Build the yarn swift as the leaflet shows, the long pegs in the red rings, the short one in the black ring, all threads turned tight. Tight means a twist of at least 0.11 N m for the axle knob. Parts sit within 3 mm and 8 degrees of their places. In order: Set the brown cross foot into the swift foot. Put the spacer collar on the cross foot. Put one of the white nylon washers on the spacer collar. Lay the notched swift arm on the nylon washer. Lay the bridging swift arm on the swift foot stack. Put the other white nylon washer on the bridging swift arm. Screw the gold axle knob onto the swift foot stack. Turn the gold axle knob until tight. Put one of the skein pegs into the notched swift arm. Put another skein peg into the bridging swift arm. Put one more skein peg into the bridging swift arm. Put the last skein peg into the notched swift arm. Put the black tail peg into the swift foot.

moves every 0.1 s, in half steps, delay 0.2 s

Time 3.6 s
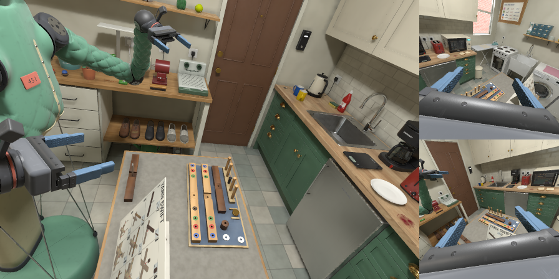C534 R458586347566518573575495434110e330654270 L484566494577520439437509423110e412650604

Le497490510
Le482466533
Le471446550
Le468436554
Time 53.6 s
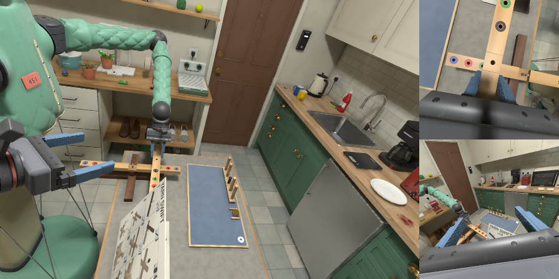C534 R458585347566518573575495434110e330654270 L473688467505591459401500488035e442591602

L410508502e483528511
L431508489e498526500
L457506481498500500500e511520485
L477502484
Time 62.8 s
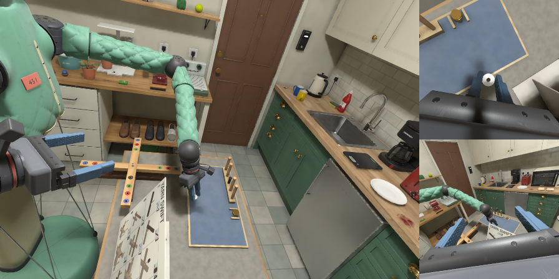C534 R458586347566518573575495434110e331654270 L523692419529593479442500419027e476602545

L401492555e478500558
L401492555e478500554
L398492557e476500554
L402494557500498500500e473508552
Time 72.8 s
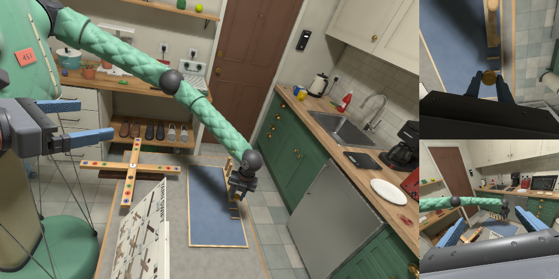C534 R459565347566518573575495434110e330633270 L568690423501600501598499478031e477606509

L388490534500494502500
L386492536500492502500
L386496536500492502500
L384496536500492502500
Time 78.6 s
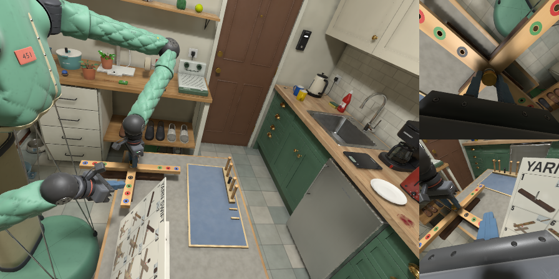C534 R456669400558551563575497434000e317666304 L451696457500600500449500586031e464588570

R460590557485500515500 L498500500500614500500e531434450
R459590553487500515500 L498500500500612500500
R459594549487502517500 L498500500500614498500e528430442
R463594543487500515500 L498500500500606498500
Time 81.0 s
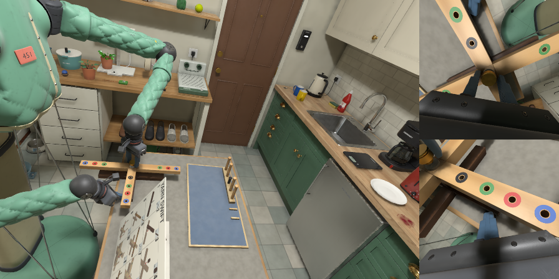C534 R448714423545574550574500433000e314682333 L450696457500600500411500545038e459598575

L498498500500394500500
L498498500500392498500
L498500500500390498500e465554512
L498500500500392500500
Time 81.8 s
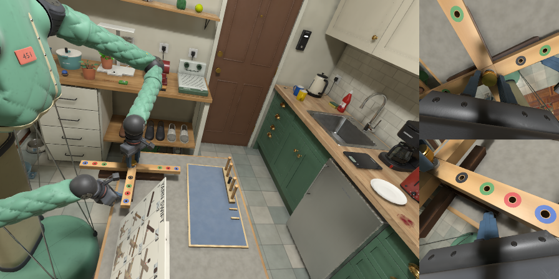C534 R448714423545574550574500433000e314682333 L450696457500600500457500410038e443622581

L498500498500394500500
L498498498500392500500
L498498498500392500500e460554495
L498498500500390500500
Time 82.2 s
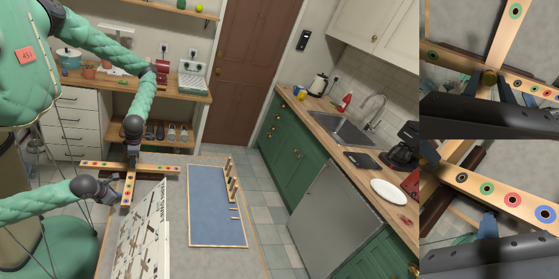C534 R448714423545574550574500433000e314682333 L450696457500600500535500406038e435633581

L498500500500394500500
L498500500500398500500e457550489
L498498500500436500500
L500498500502476498500
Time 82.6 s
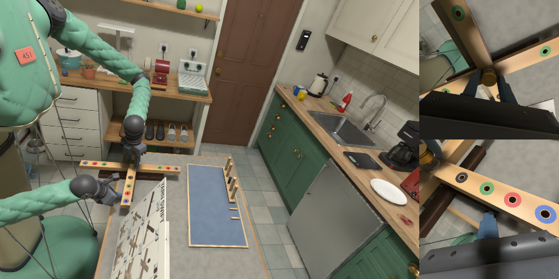C534 R448714423545574550574500433000e314682333 L450696457500600500587500450038e425645580

hold
L498498500
hold
hold
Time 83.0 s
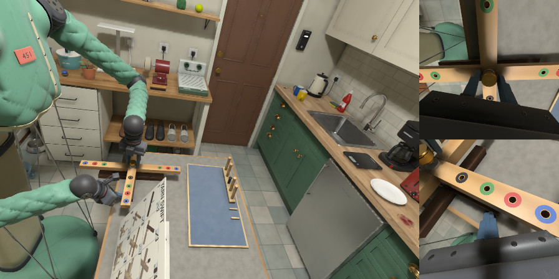C534 R448714423545574550574500433000e314682333 L450697457500600500599500487038e422649579

hold
R496496500
hold
R498498500
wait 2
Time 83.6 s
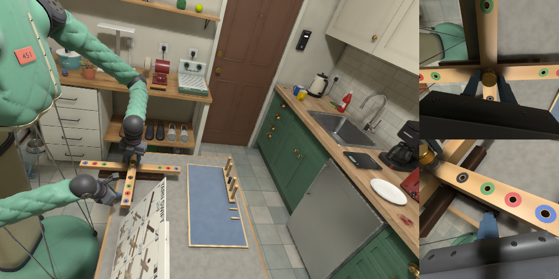C534 R448714423545574550574500433000e314682333 L450697457500600500599500487038e422649579

L498498500500500500462
hold
hold
hold
L498498500500524500500
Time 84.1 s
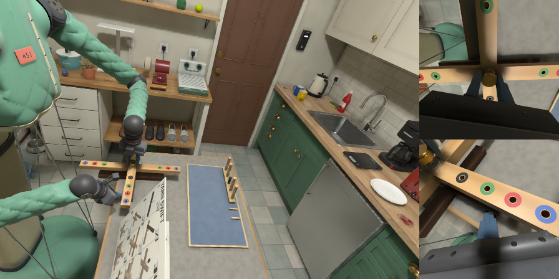C534 R448714423545574550574500433000e314682333 L450697457500600500599500487031e422649579

L498498500500566500500
L498498500500596500500e547448509
L498498500500608500500
L498498500500608500500
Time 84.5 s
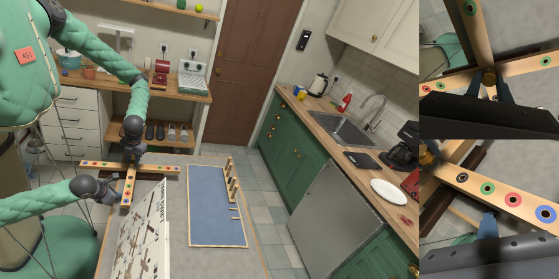C534 R448714423545574550574500433000e314682333 L450697457500600500594500466031e424646580

L498498500500608500500e544444503
L496498500500610500500
L496498500500610500500e546442497
L498498500500608500500
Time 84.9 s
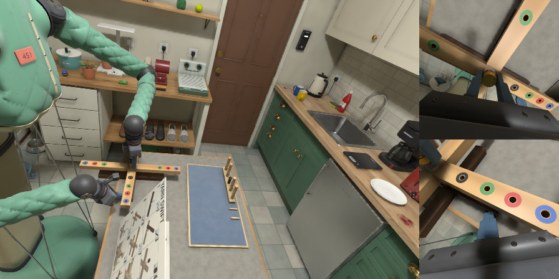C534 R448714423545574550574500433000e314682333 L451697457500600500532500405031e434635581

L498498500500608500500
L498498500500608498500e540442491
L496496500500610498500
L498498500500606500500
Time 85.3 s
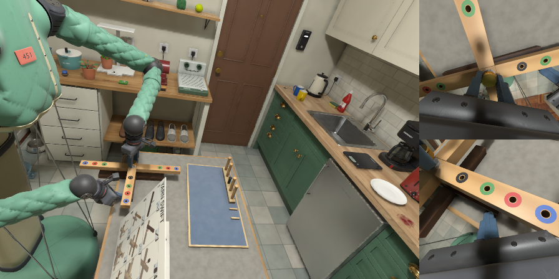C534 R448714423545574550574500433000e314682333 L451697457500600500454500411031e443623581

L498498500502608500500e539444485
L498498500502610500500
L498496500500608500500
L498498500500610500500e537440479
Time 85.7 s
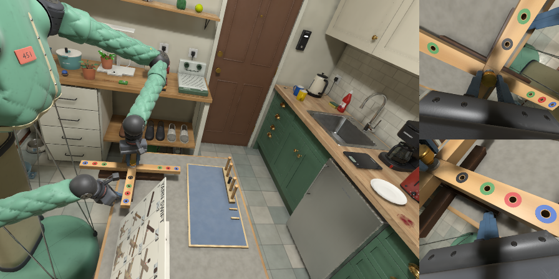C534 R448714423545574550574500433000e314682333 L450697457500600500404500470031e451611579

L498498500500608500500
L498496500500608498500
L498496500500610498500e534438472
L498496500500610498500
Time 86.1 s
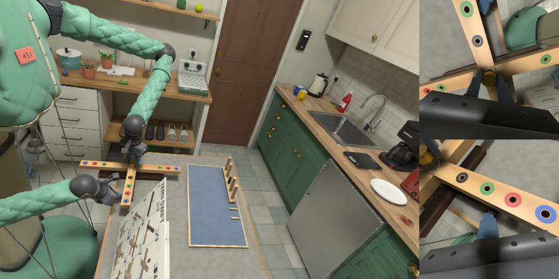C534 R448714423545574550574500433000e314682333 L450697457500600500412500547031e458599575

L500498500500612500500
L500496500500608500500e532434462
L498496500500610498500
L498498500500606498500
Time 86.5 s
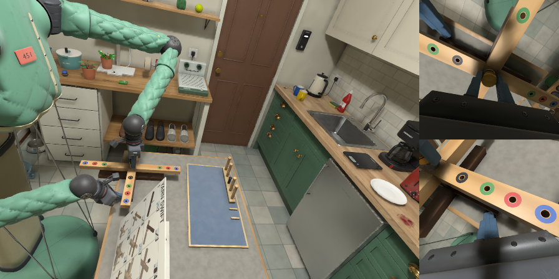C534 R448714423545574550574500433000e314682333 L450697457500600500474500597031e465586569

L498496500500608500500e529432448
L498496500502608500500
L498496500502610500500
L498496500500586500500
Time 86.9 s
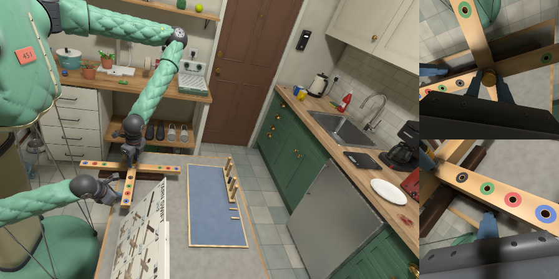C534 R448714423545574550574500433000e314682333 L450697457500600500550500587031e472572560

L498496500500544500500
L498496500500510500510
L498496500500500498507
L498496500500500498500
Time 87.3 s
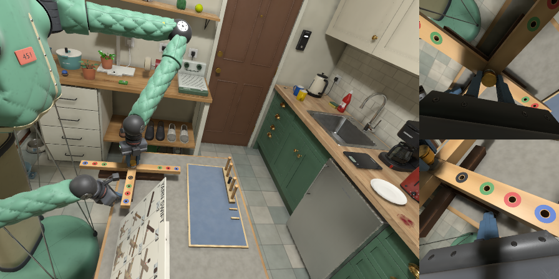C534 R448714423545574550574500433000e314682333 L450697457500600500585500553031e475562551

hold
L498498502500476500500
L498498500500434500500e486542535
L498500502500404500500
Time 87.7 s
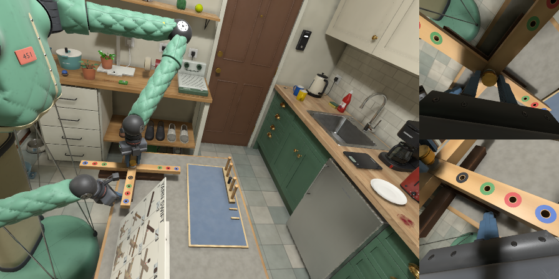C534 R448714423545574550574500433000e314682333 L450697457500600500585500553038e476562551

L498500504498394500500e475562550
L496500504498392500500
L496498500500392500500
L498498500500392500500
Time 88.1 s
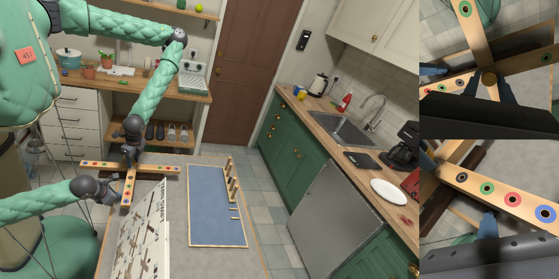C534 R448714423545574550574500433000e314682333 L451697457500600500530500595038e472573559

L498498500500394500500e470562538
L498498500500392498500
L498498500500392498500
L498498500498392500500e468556528
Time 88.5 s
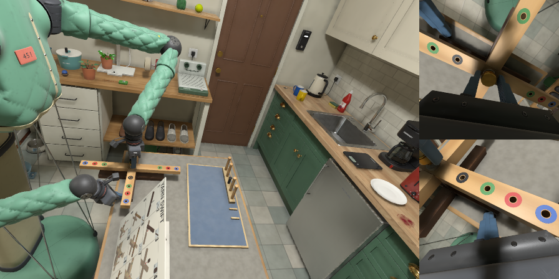C534 R448714423545574550574500433000e314682333 L450697457500600500453500588038e465587569

L498500500498392500500
L498498500500392498500
L498500502500390500500
L498498500500392500500e465556518
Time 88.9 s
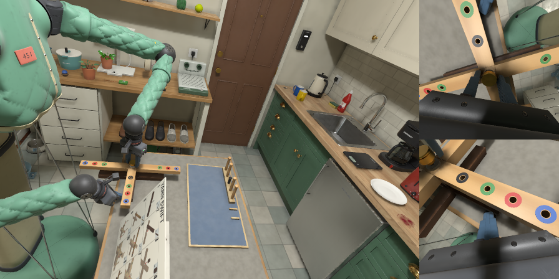C534 R448714423545574550574500433000e314682333 L450697457500600500404500529038e458599575

L498498500500394500500
L498498498500392498500e467552512
L498500500500390498500
L498498500500392500500
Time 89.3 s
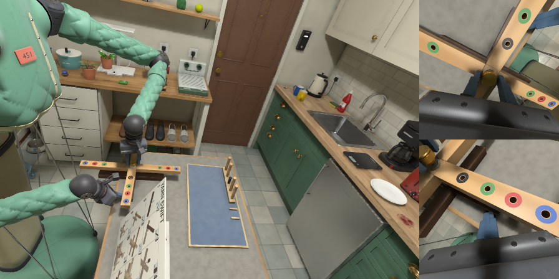C534 R448714423545574550574500433000e314682333 L451697457500600500412499452038e451611579

L498498500500392500500e464552506
L498498500500392500500
L498498500500392500500
L498500500500390500500e460554501
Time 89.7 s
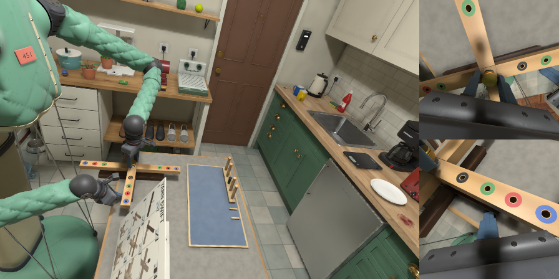C534 R448714423545574550574500433000e314682333 L450697457500600500464500407038e442623581

L498498498502390498500
L498498498502392498500
L498498498500394500500e458552495
L498498500500392500500
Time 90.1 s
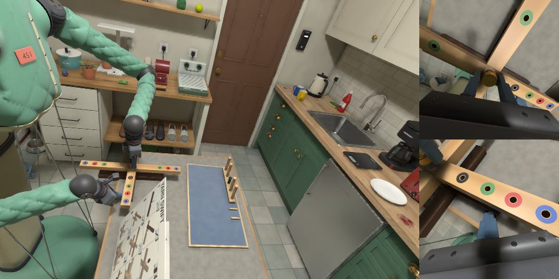C534 R448714423545574550574500433000e314682333 L450697457500600500550500413038e434635581

L498498500500394498500
L496500500500416500500e465542492
L498498500500456500500
L500498500
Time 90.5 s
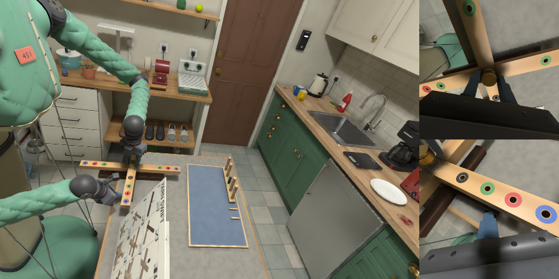C534 R448714423545574550574500433000e314682333 L450697457500600500596500473038e424646580

hold
hold
hold
hold
L496498498
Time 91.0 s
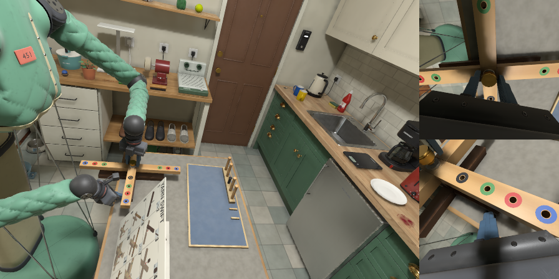C534 R448714423545574550574500433000e314682333 L451697457500600500599500483038e422649579

hold
hold
hold
L498498500500500500462
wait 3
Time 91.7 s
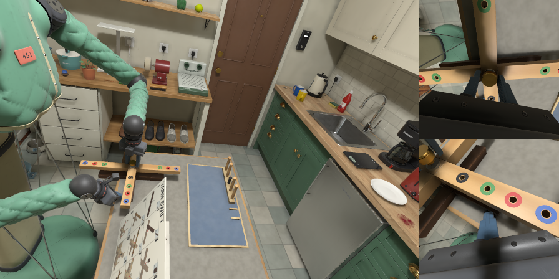C534 R448714423545574550574500433000e314682333 L450697457500600500599500483038e422649579

L498498500500524498500
L498498500500566498500
L498498500500596500500
L498498500500608500500e551442507
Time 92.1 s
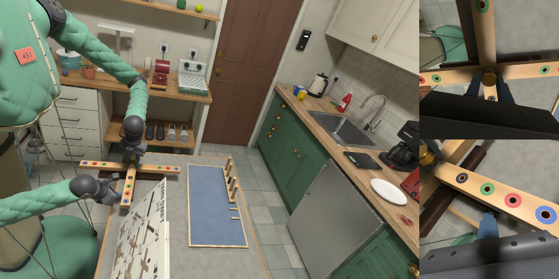C534 R448714423545574550574500433000e314682333 L450697457500600500597500477031e423648579

L498498500500606500500
L498498500500608498500
L498498500500606498500e544444501
L498498500500606498500
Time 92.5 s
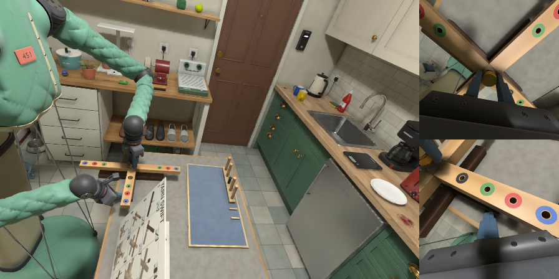C534 R448714423545574550574500433000e314682333 L450697457500600500564500423031e432637581

L498498500500608500500
L498496500500610500500e542442493
L498496500500610500500
L498496498500606500500
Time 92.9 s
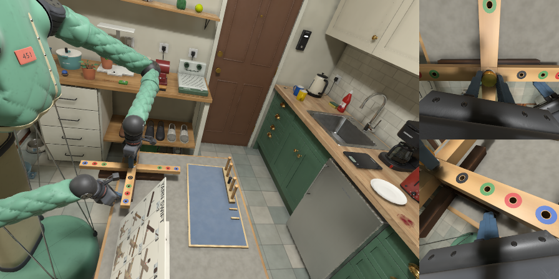C534 R448714423545574550574500433000e314682333 L450697457500600500481500402031e441626581

L498496498500608500500e539442487
L498496498500610500500
L498496500500610500500e539440483
L498496500500606500500
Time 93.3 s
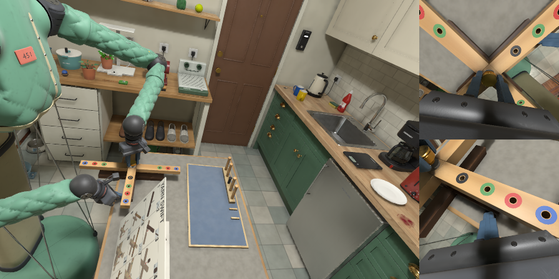C534 R448714423545574550574500433000e314682333 L450697457500600500423500437031e449614579

L498496500500608500500e537440478
L498496498500608500500
L498496498500608500500
L498496498500608500500e534440470
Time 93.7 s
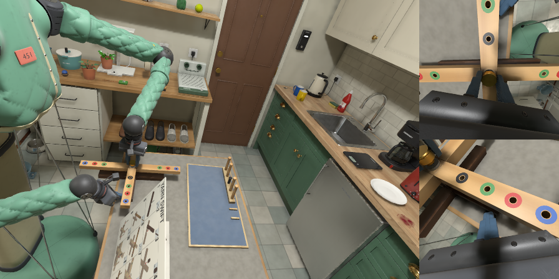C534 R448714423545574550574500433000e314682333 L450697457500600500401500512031e457602576

L498496500500610500500
L498496500500606500500e532436466
L498496500500608498500
L498498498500606498500
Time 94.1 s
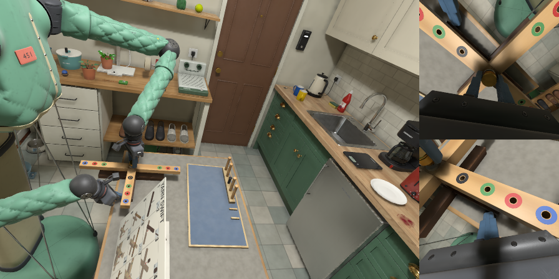C534 R448714423545574550574500433000e314682333 L450697457500600500446500584031e464589570

L498496498500608500500e529436456
L498496498500608500500
L498496498500608500500e528428444
L496496500500608500500
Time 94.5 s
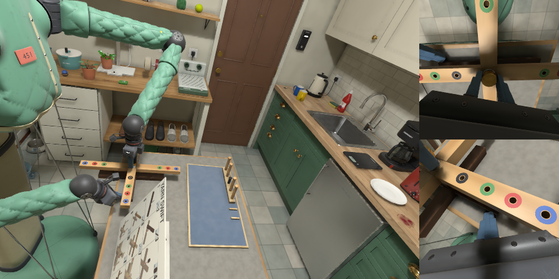C534 R448714423545574550574500433000e314682333 L450697457500600500523500597031e470576562

L498496500500584500500
L498496500500540500500
L498496500500510500510
L498496500500502500507
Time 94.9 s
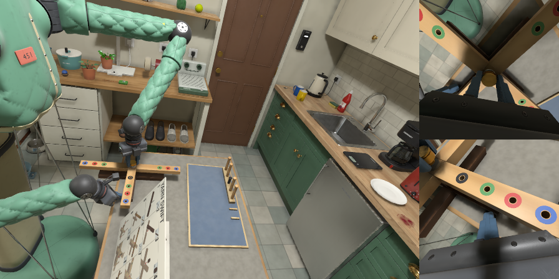C534 R448714423545574550574500433000e314682333 L450697457500600500582500557031e476563551

hold
hold
L498498502500474500500
L498498502500432500500
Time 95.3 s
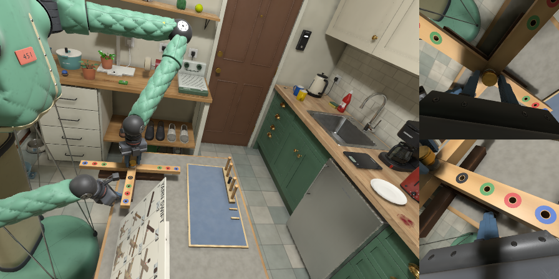C534 R448714423545574550574500433000e314682333 L450697457500600500585500552041e476562550

L496500502500402500500e479560551
L496500502500392498500
L498498500500392498500
L498498502498392500500e469568548
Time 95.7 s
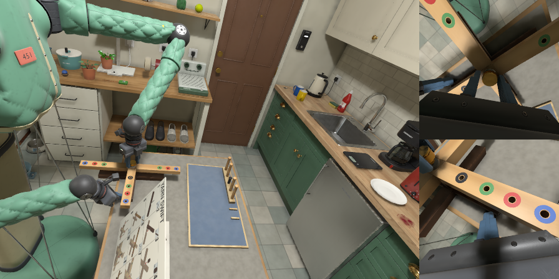C534 R448714423545574550574500433000e314682333 L450697457500600500557500582038e473569556

L498498502498390500500
L498498500500390500500
L498498500500392498500e470560532
L498498500500392498500
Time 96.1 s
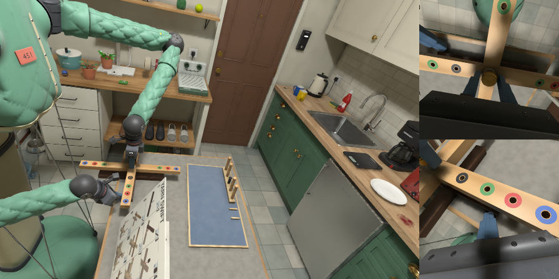C534 R448714423545574550574500433000e314682333 L450697457500600500491500600038e467583567

L498498500500394500500
L498500500500392500500e468560526
L498500500500394498500
L498498500500392498500
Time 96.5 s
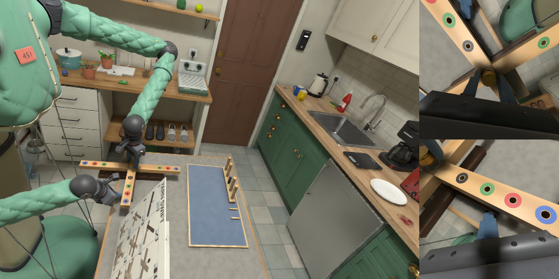C534 R448714423545574550574500433000e314682333 L450697457500600500416499555038e460597573

L498498500498392498500e463556521
L496498498498390500500
L498498500500394500500
L498500500500394500500e467552510
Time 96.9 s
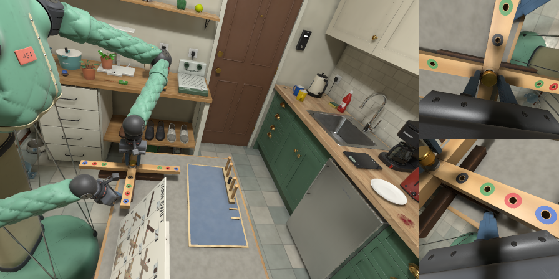C534 R448714423545574550574500433000e314682333 L450697457500600500402500479038e453609578

L498498500500394498500
L498498500500392498500
L498498500500390500500e462552505
L498500500500390500500
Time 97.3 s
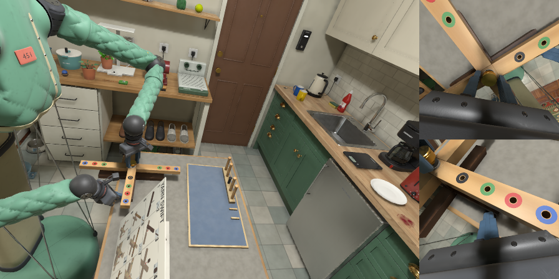C534 R448714423545574550574500433000e314682333 L450697457500600500437500422038e445620580

L498498498500392500500
L496500500500392500500
L498498500500392500500e460552497
L498498500500390500500
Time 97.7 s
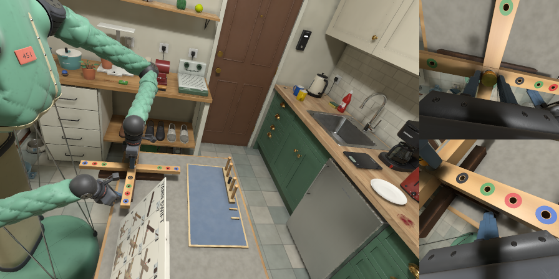C534 R448714423545574550574500433000e314682333 L450697457500600500522500402038e436632581

L498498498500392500500
L498498498502394500500e459552487
L498498500502416500500
L498498500500458498500
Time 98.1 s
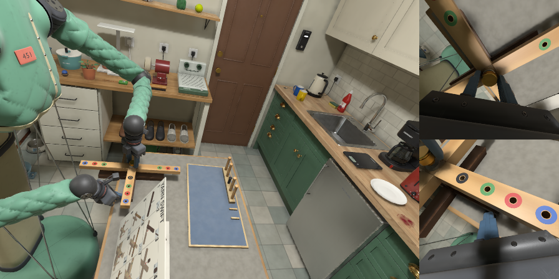C534 R448714423545574550574500433000e314682333 L450697457500600499580500440038e426644580

hold
hold
hold
L498498500500500500462
